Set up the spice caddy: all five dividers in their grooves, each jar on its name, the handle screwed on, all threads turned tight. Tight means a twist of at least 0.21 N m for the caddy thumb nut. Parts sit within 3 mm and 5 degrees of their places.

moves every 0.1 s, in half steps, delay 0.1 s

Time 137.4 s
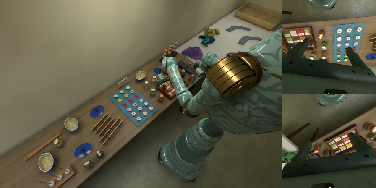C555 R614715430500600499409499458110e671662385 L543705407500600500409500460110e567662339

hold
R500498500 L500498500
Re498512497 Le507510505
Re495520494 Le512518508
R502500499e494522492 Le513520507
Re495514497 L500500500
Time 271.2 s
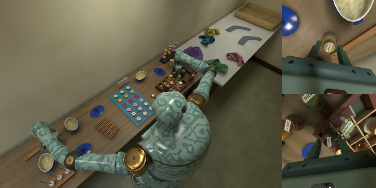C555 R584756487500600500524500403048e627692429 L359756327500600500401500512048e419701286

R503436498
R510414497
R526410494
R555432489
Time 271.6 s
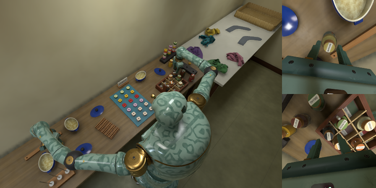C555 R585744487500600500524500403048e628689428 L359756327500600500401500512048e419701286

R584464487
R597490484
R599510483
R597526484
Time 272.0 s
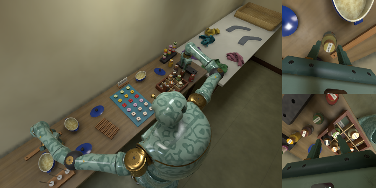C555 R601734484500600500524500403048e637688421 L359756327500600500401500512048e419701286

R593536485500502500500
R578536486e531508468
R558532490500500500500e523510477
R532518495
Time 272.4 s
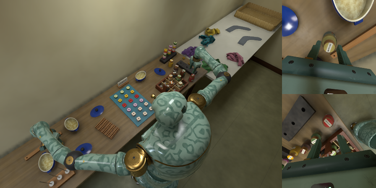C555 R621741481500600500524500403048e646688412 L359756326500600500401500512048e419701286

hold
hold
hold
hold
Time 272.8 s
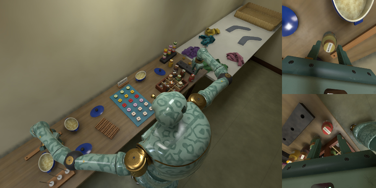C555 R625744481500600500524500403048e647689411 L359756327500600500401500512048e419701286

hold
R511530507
R519560511
R515566509
R505558503
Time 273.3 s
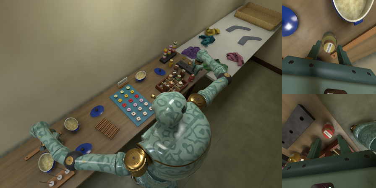C555 R627750482500600500524500403048e646689412 L359756326500600500401500512048e419701286

R502534499
R502510499
hold
hold
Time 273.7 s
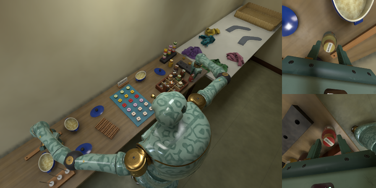C555 R628758482500600500524500403048e645690413 L359756326500600500401500512048e419701286

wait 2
R500498500500500500460
R502498499500500500460
R502498499500500500460
hold
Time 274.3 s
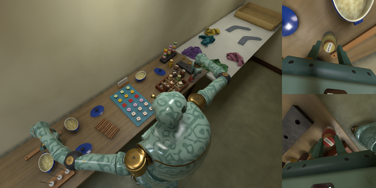C555 R628758482500600500524500403032e645690413 L359756327500600500401500512048e419701286

R500480500
R499448498
R499420498
R500400497
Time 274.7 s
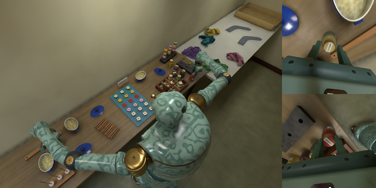C555 R628748482500600500524500403032e646689412 L359756327500600500401500512048e419701286

R491398492
R473406478
R452430462e506500495
R431462445e510504487
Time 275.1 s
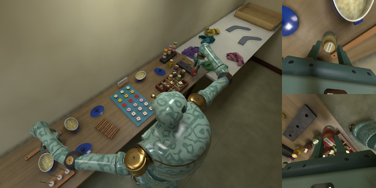C555 R622729478500600501524501403032e647688410 L359756327500600500401500512048e419701286

R419486437e510502487
R417496433
R414498430
R413500432
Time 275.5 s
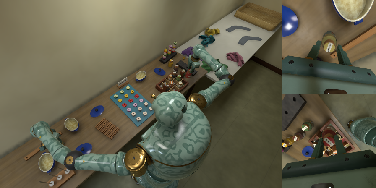C555 R607727466500600501524501403032e649688408 L359756327500600500401500512048e419701286

R413500432
R414500430
R427510440
R448528457
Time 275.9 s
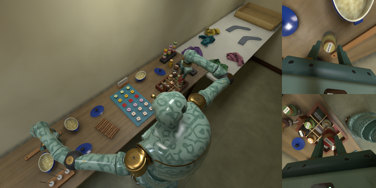C555 R588727451500600501524501403032e648687410 L359756327500600500401500512048e419701286

R470530475
R487516490
hold
hold
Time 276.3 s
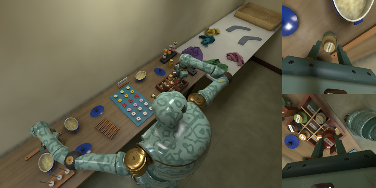C555 R583732447500600500524500403032e646687412 L359756327500600500401500512048e419701286

R500520497
R500542497
R499556498e503510500
R499562498
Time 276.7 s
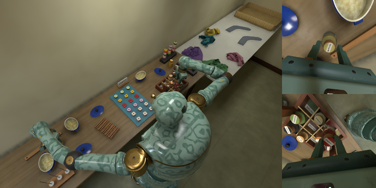C555 R583740447500600500524500403032e646688411 L359756327500600500401500512048e419701286

R500560500
R502558499
R502550499
R502540499
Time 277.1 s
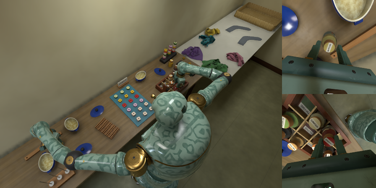C555 R583753447500600500524500403032e646688412 L359756327500600500401500512048e419701286

R502522499
R500506497
hold
hold
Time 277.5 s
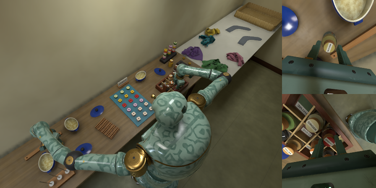C555 R583756447500600500524500403032e646688412 L359756326500600500401500512048e419701286

R500502500499500498516 L500500500500500500460
L502500499500500500460
R502502499500500500500 L500498500500500500466
hold
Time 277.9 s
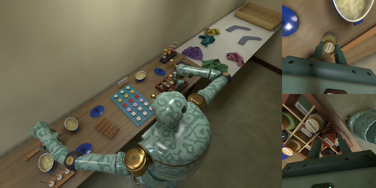C555 R582756447501600500524500403048e645689413 L359756326500600500401500512032e419701286

R499480498 L502480499
R497450500 L500448500
R483428501 L500418500
R455424505 L500400500
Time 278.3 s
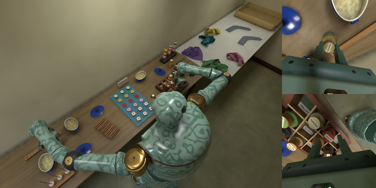C555 R582749447500600500524500403048e646688412 L359749326500600500401500512032e418699286

R431430509 L511400504500502500500
R417440512 L528408513500506500500
R416456510 L553428522500514500500
R425472508 L579456532500520500500
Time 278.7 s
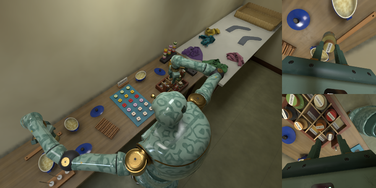C555 R566735449501600500524500403048e636688422 L363728328500600501401500516032e418691284

R448486505 L595480537499522498500
R477496500 L602490539500524497500
L604492538500524497500
L604492538500524497500
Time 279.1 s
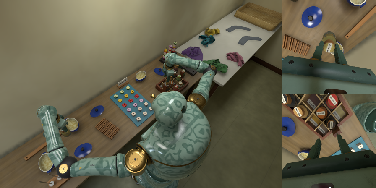C555 R557732449501600500524500403048e626688429 L383724337499600500406499533032e418689277

L602494539500524497500
L601494540500524497500
R500498500 L601492540500526497500
L601492540500526497500
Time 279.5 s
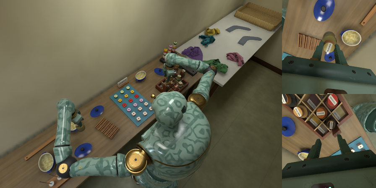C555 R557732449501600500524500403048e626688429 L404722345499600500413499550032e418688277

L602494539500524497500
L602492539500524497500
L602492539499524498500
L601492540499524498500
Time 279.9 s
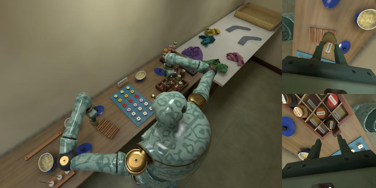C555 R557732449501600500524500403048e626688429 L429720355499600500425500567032e418685287

L599492539502524499500
L599492539502524499500
L599492539500524497500
L599492539500524497500
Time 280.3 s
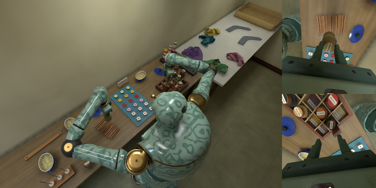C555 R557732449501600500524500403048e626688429 L448719363500600500437500578032e420682297

L598492537500524500500
L598492537500524500500e533492581
Re502492499 L597490538502524499500e539498581
L598490540502524499500
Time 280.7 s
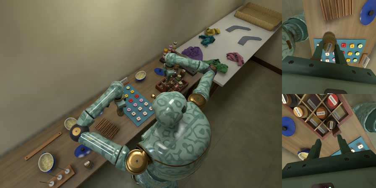C555 R557732449501600500524500403048e626688429 L470717372500600500452500588032e426679314

L599490539502524499500
R502500499 L599490539502524499500
L597492538502524499500
L597492538502524499500e570500569
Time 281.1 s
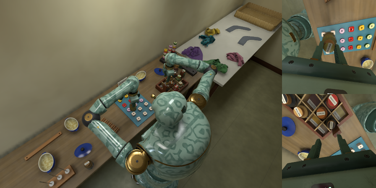C555 R557732450501600500524500403048e626687429 L494716382500600500471500596032e441676335

L598490540502524499500e579502568
L598490540502524499500e580500559
L590492536502522499500e578500550
L576492532502520499500e569502539
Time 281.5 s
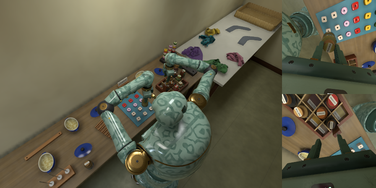C555 R557733450501600500524500403048e626687429 L515714390500600500489500599032e458676349

L552494520502514499500
L522496508
hold
hold
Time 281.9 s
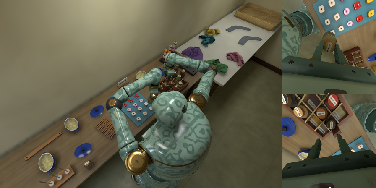C555 R557732450501600500524500403048e626687429 L522713393500600500495500600032e465676352

hold
B500498500
B500493500
B500487500
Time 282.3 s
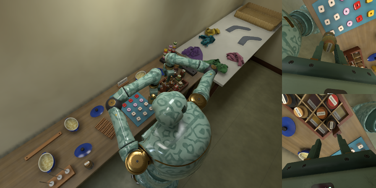C555 R558732450501600500524500403048e627687429 L522713393500600500495500600032e465676352

B500480500
B500473500
B500466500
B500462501
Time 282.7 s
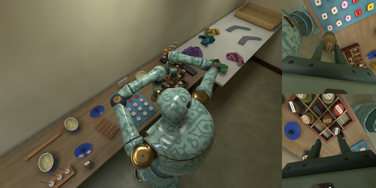C555 R567732458501600500524500403048e636687438 L531713401501600500495500600032e474676360

B500458501
B500455500
B500453500
B499453500
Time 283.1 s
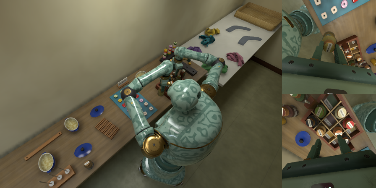C555 R579732470501600500524500403048e646687448 L543713413500600500495500600032e485676370

B499454500
B500455500
B500458501
B500462501
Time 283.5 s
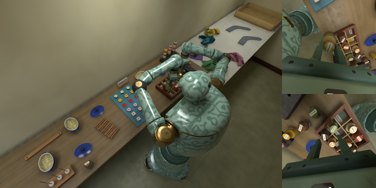C555 R594732483500600500524500403048e661687461 L558713427500600500495500600032e500676384

B500466500
B500472500
B500478500
B500485500
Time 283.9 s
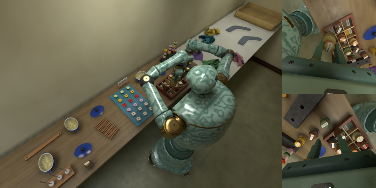C555 R605733493500600500524500403048e672687472 L569713436500600500495500600032e511676394

B500492500
hold
hold
hold
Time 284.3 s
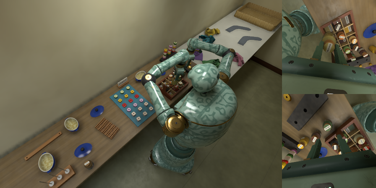C555 R607732495500600500524500403048e676687475 L571713438500600500495500600032e514676397

hold
hold
R504534502 L506532498
R508570507 L510564497
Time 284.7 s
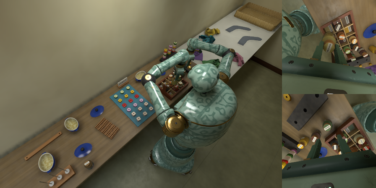C555 R607733495500600500524500403048e676687474 L571714438500600500495500600032e514676397

R510590510 L509574498
R509594508 L504564499
R505582503501500502500 L502538496e497538500
R503562500
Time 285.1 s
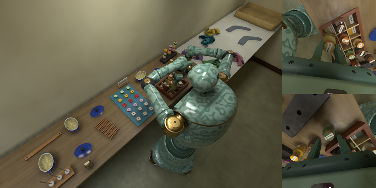C555 R608755497500600500524500403048e677692474 L572730438500600500495500600032e514689398

R502534499
L500498500
hold
hold
L499520498
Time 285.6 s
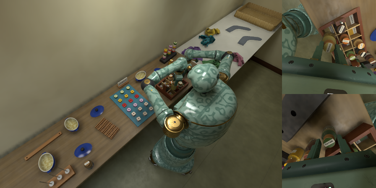C555 R609760497500600500524500403048e677693474 L572730438500600500495500600032e514689398

L496542498
R500500500 L496556498
L500560497
L503560498e502556493
